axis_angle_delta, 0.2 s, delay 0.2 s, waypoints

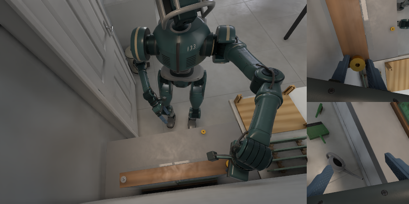R 292 -73 46, 42 60 -68, 83 5 56, 110. L 605 238 435, -1 0 -100, -99 15 1, 35. Base. Camera 709 75 1076, -44 -22 -87, -18 97 -16

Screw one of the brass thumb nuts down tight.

right position: 0.0 0.0 0.0; rotation: 0.70 -0.03 0.71 0.7
left position: 0.0 0.0 0.0; rotation: 0.00 0.00 1.00 31.0
base: 0.0 0.0 0.0
